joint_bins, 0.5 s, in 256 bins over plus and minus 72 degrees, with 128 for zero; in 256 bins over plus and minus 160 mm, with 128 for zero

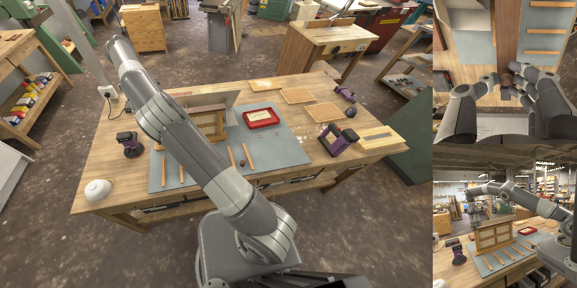R joints -43 55 -34 44 -5 104 169, 686 367 298, 0 0 -100, -100 2 0, 28, tips 0 -24 176, 30 16 177, 0 28 179, -30 19 177. Torso joints 865. Base. Head -11 53. Camera 13 143 846, 59 -11 -80, -19 -98 0

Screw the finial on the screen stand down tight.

128 128 128 128 128 128 128 71 128 121 128 128 138 129 128 133 128 128 137 129 128 128 128 128 128 128
